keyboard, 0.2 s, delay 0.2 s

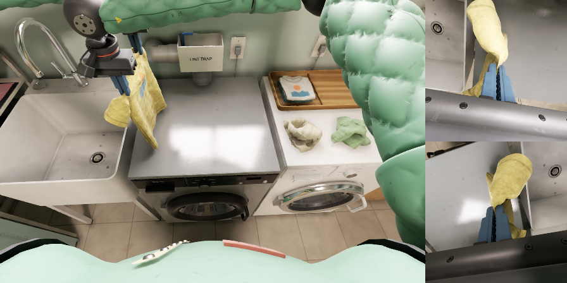R -257 413 451, 0 100 0, -100 0 -1, 3. L -258 412 655, 0 100 0, 100 0 0, 3. Base. Head 0 56. Camera 723, 0 83 55, 100 0 0

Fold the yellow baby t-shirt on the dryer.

R> d13 f12 x2 L> d13 f13 s1 x2
